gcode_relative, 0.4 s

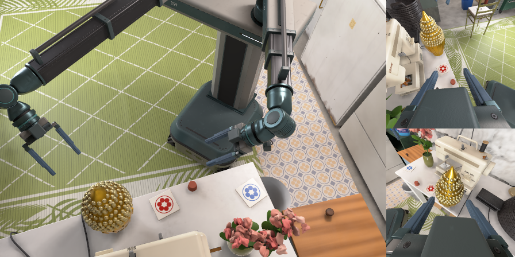R 915 -79 313, 12 75 -66, 99 -15 1, 80. L 650 267 306, 41 -60 -69, -82 -57 0, 65. Camera 1041 439 1170, -43 -26 -86, -54 84 2

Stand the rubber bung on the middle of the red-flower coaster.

T1 G91 G1 X0.2 Y0.7 Z-40.5
T2 G91 G1 X0.1 Y0.4 Z-42.9 A1.0 B0.7 C0.0 S65.0
